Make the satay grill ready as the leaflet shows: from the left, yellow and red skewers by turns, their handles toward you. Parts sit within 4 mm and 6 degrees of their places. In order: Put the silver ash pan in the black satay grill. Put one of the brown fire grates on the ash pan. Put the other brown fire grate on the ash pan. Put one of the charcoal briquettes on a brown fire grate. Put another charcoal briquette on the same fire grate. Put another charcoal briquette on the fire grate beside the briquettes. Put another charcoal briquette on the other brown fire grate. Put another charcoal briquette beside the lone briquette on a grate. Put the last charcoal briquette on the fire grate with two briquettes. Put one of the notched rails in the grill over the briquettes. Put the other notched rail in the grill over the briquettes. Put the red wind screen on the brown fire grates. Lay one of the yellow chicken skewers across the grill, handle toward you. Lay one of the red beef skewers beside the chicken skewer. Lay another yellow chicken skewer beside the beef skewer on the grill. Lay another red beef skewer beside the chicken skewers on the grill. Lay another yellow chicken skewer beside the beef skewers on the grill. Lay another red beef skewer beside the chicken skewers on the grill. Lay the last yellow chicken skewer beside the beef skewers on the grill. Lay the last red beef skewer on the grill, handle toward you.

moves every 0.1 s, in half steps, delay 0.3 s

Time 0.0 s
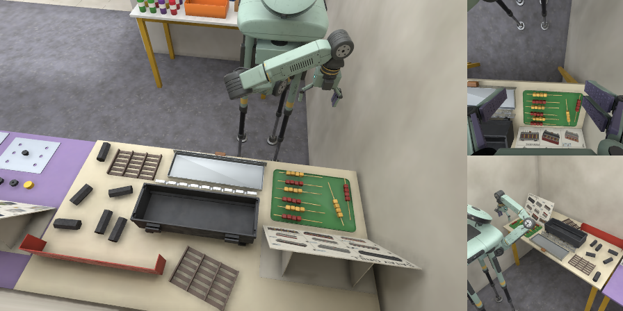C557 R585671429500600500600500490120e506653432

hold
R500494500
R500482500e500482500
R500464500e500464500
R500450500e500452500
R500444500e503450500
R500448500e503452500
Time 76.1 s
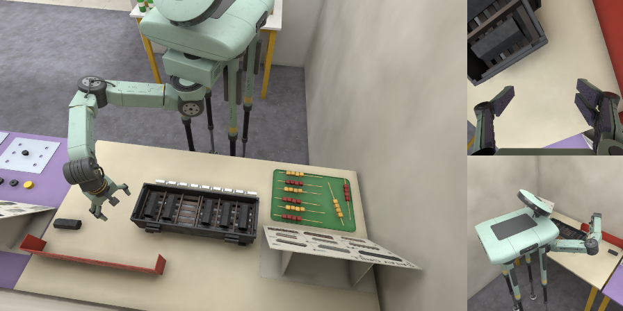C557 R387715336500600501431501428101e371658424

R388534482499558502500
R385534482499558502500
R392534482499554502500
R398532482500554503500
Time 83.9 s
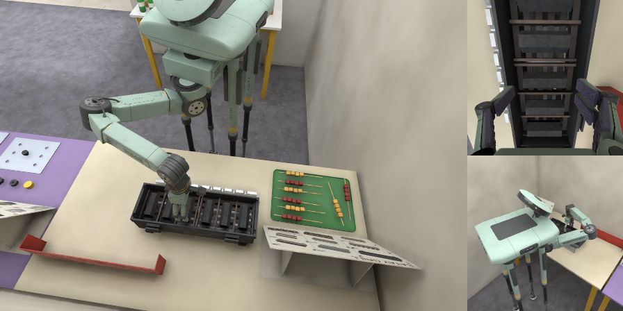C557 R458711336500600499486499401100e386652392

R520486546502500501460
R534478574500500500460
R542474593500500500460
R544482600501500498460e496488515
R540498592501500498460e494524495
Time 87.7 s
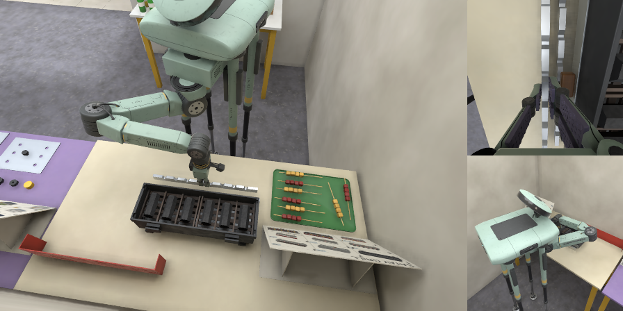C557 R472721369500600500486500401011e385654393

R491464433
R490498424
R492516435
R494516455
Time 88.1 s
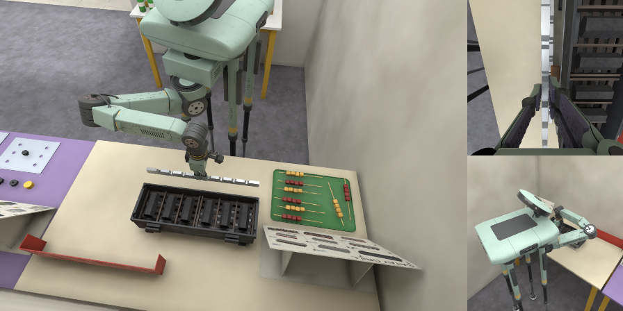C557 R472705363500600500486500401011e387649393

R497510478
hold
hold
hold
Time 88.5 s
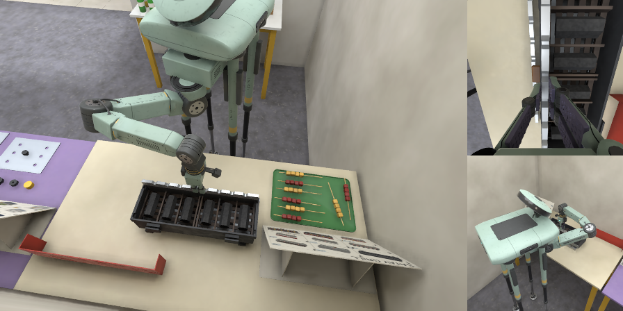C557 R470707350500600501486501401011e389652389

hold
R500506500
R500514500
R500512503
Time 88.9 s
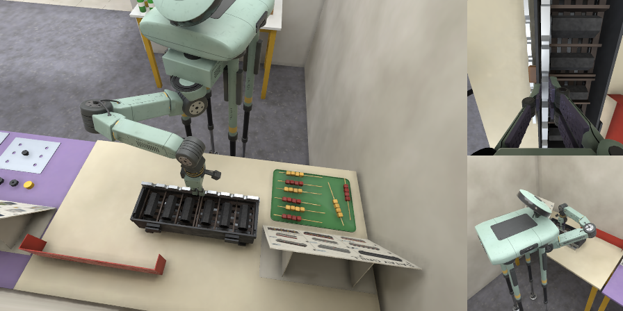C557 R470707349500600500486500401011e389652389

hold
R498498499
R499500494
R500504497
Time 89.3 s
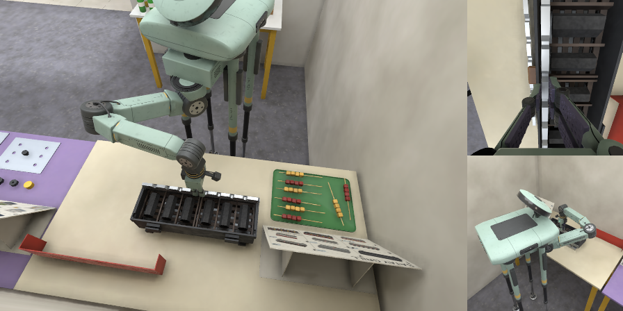C557 R470709350500600500486500401011e389653389

R502508501
R500510503
R499510502
R500506500
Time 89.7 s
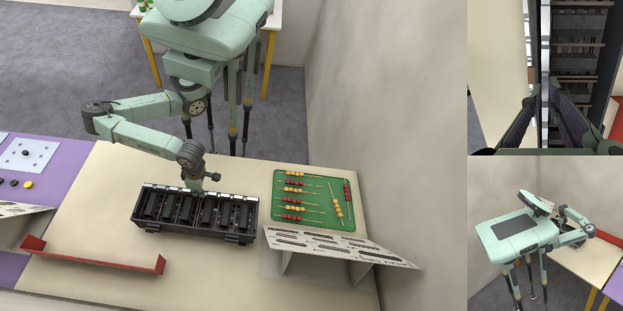C557 R470710349500600500486500401011e389653388

hold
hold
hold
R499500502500500500514
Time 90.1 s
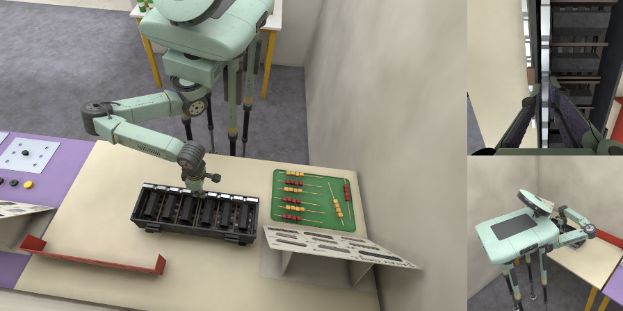C557 R470712349500600500486500401011e388654388

R500500500500500500510
hold
hold
R500490503
R504470505497500500500
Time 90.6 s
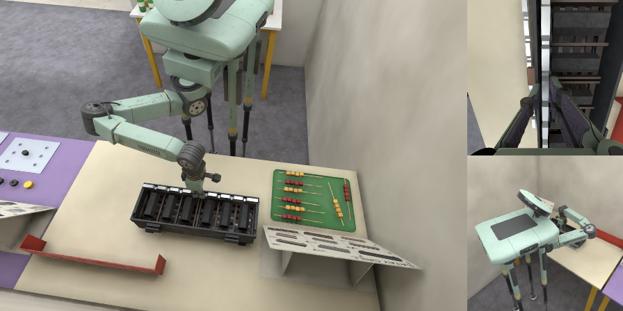C557 R470712349500600500486500401022e388654388

R514464511494500501500
R527474524492498501500
R543494536488498503500
R554512544483498502500e524488478
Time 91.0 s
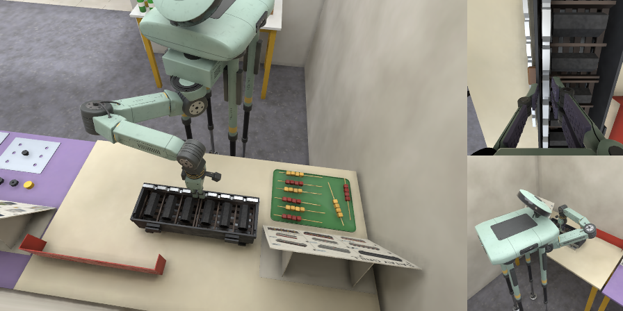C557 R470708350500600499486499401022e389651389

R559530545482498501500e527518458
R557548541482498501500e535524449
R544566529486500502500
R527582511492500501500
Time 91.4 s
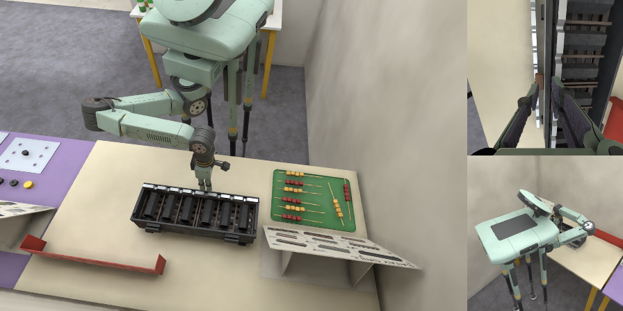C557 R480708358498599488487488401022e394649384

R512580497
R502564491
R499540492
R498516496498500499500
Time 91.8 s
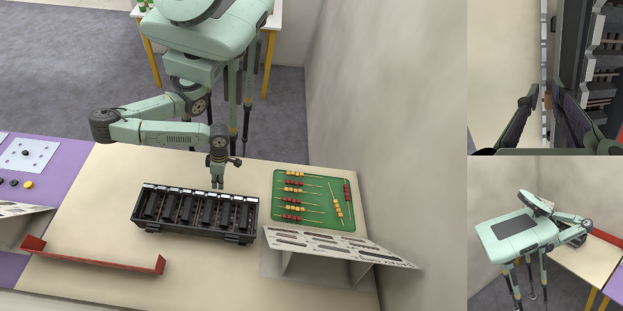C557 R488723362497598480488480403022e400653376

hold
R500500500
hold
R500510497500500500496
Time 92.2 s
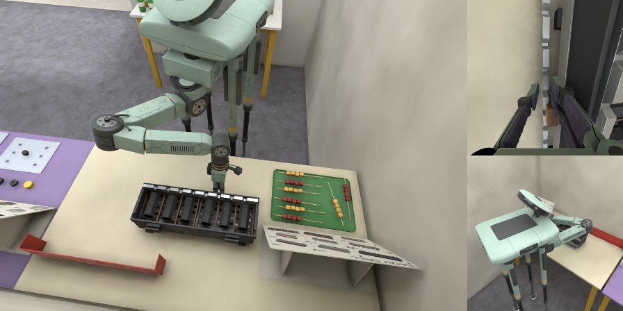C557 R488730361497598479488479403022e400655375

R499526492
R500538490
R500538490
R499528494
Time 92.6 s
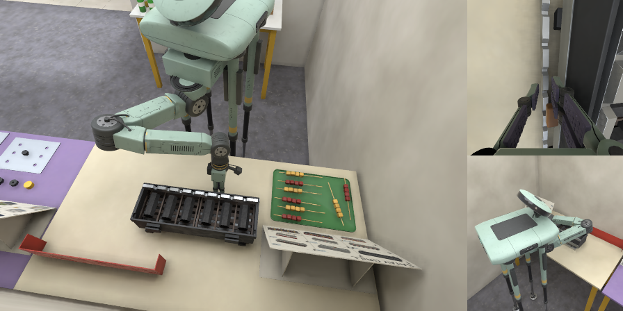C557 R488731361497598479488479403021e400657374

hold
R500502500
hold
R500500500
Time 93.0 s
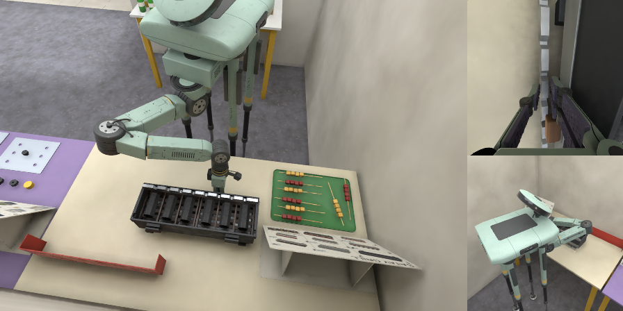C557 R488738359497598479488479403018e401659373

R500500500500500500482
hold
hold
hold
hold
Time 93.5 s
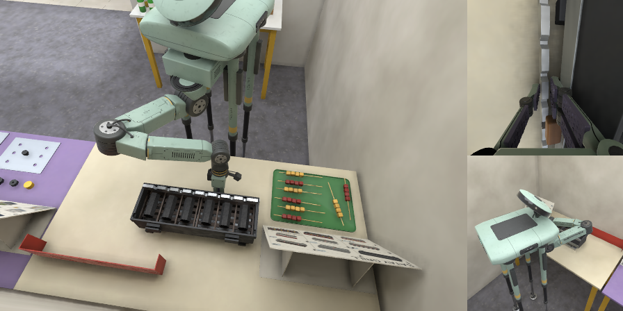C557 R488738359497598479488479403013e401660373

hold
hold
hold
R501502506
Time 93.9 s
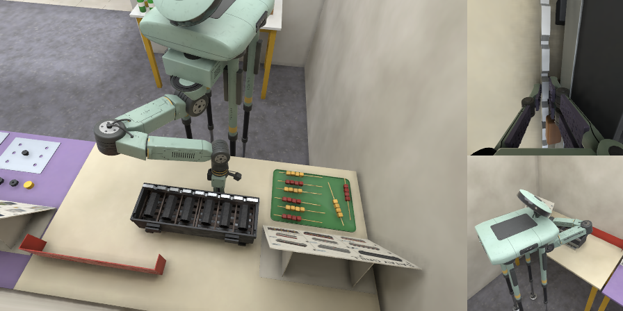C557 R488738359497598480488479403011e401660373

R502500517
R503496525
R503492522
R502474514
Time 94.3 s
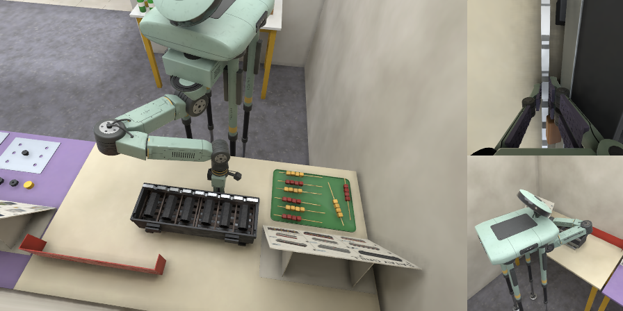C557 R488738360497598479488479403011e401659373

R501446508502500501500
R500416503
R500394500e492460524
R499384492
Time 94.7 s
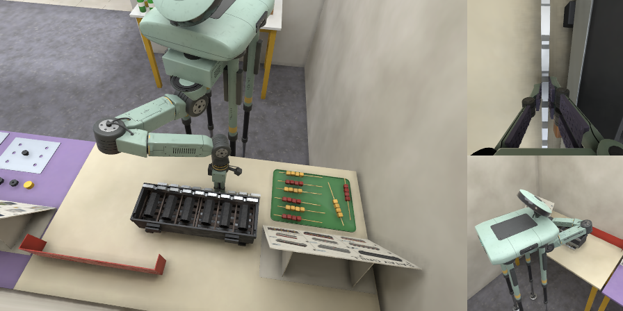C557 R488732364498598480488479403011e401656374

R496388482503500500500
R491406460506500499500
R484428432510500500500
R480458411512500501500
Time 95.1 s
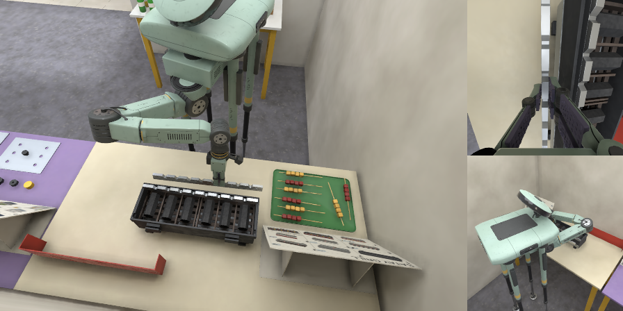C557 R488713363498598480488480403011e400650378

R479488400511502499500
R476506390511502499500
R473516385513502500500
R475518392513502500500
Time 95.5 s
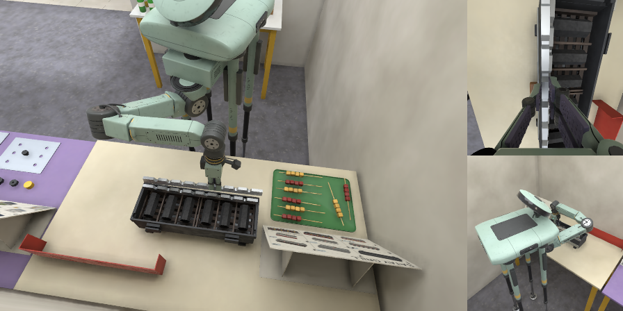C557 R485700348498599488488488401011e399648380

R479516410510502500500
R485516438506502499500
R493522467
R498520483
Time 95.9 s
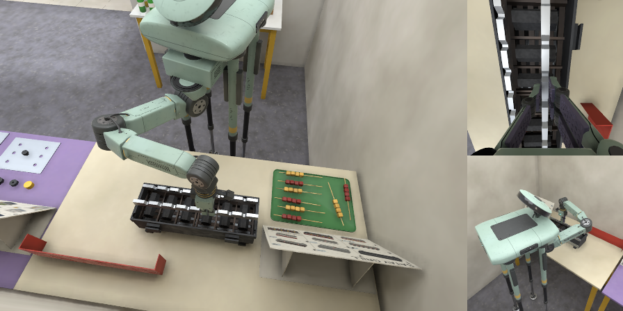C557 R479704324500600499487499401011e404655372

R499510494
hold
hold
R500498500502500501500
